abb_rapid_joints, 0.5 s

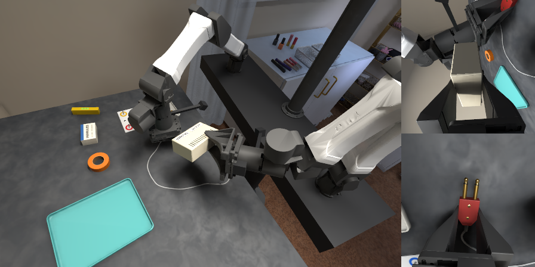R joints 32 58 62 67 85 38, 395 -39 17, -15 1 -99, 11 99 -1, 29. L joints 17 -1 163 -58 67 73, 367 96 163, 74 -63 -23, -4 30 -95, 40. Camera 569 392 601, -33 -56 -76, -92 37 13
T_ROB_R: MoveAbsJ [32.2,57.7,61.9,67.2,85.0,38.2], vmax, fine, tool0;
T_ROB_R: g_MoveTo 29.0;
T_ROB_L: MoveAbsJ [17.0,-0.6,163.1,-58.3,67.1,72.9], vmax, fine, tool0;
T_ROB_L: g_MoveTo 39.7;

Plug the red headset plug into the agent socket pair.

T_ROB_R: MoveAbsJ [28.4,51.7,61.4,69.5,78.9,51.4], vmax, fine, tool0;
T_ROB_R: g_MoveTo 24.4;
T_ROB_L: MoveAbsJ [21.9,4.1,159.6,-60.7,71.9,75.2], vmax, fine, tool0;
T_ROB_L: g_MoveTo 34.9;
